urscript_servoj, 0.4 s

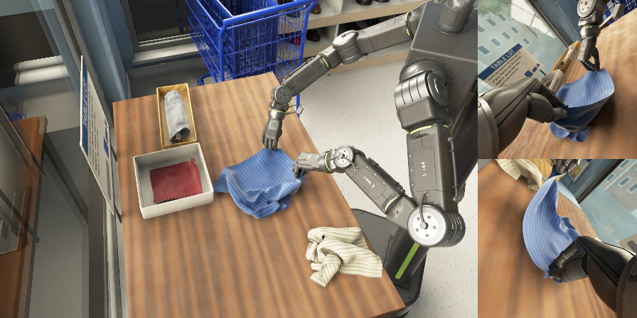R joints 57 6 -91 56 103 -42 -63, 479 103 846, 0 7 -100, -10 99 7, 0, tips 12 32 105, 18 41 105, 4 39 106, -10 38 103, -23 40 92. L joints -45 52 -1 143 -7 -45 53, 327 258 949, 26 -2 -97, -96 8 -26, 0, tips 14 -32 106, 19 -44 106, 4 -42 107, -11 -38 102, -24 -40 92. Torso joints 841. Base. Camera 124 1065 1906, 31 -60 -74, -90 -43 -3
servoj([0.9955, 0.0996, -1.5909, 0.9799, 1.7934, -0.7313, -1.1071]) # right
rq_move(255) # right
set_thumb([0.012, 0.032, 0.105]) # right
set_index([0.018, 0.041, 0.105]) # right
set_middle([0.004, 0.039, 0.106]) # right
set_ring([-0.010, 0.038, 0.103]) # right
set_little([-0.023, 0.040, 0.092]) # right
servoj([-0.7916, 0.9118, -0.0239, 2.4917, -0.1213, -0.7930, 0.9286]) # left
rq_move(255) # left
set_thumb([0.014, -0.032, 0.106]) # left
set_index([0.019, -0.044, 0.106]) # left
set_middle([0.004, -0.042, 0.107]) # left
set_ring([-0.011, -0.038, 0.102]) # left
set_little([-0.024, -0.040, 0.092]) # left
set_torso([0.841])
set_base([0.000, 0.000, 0.0000])

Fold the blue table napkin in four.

servoj([1.0859, 0.2785, -1.6118, 1.2929, 1.7721, -0.6285, -0.8781]) # right
set_thumb([0.015, 0.057, 0.094]) # right
set_index([0.016, 0.026, 0.099]) # right
set_middle([0.004, 0.032, 0.101]) # right
set_ring([-0.010, 0.039, 0.102]) # right
servoj([-0.8074, 0.9922, 0.1263, 2.5078, -0.0180, -0.7636, 0.9558]) # left
set_thumb([0.015, -0.058, 0.094]) # left
set_index([0.016, -0.028, 0.099]) # left
set_middle([0.004, -0.034, 0.102]) # left
set_little([-0.023, -0.040, 0.092]) # left
set_torso([0.840])
set_base([0.000, 0.000, -0.0005])
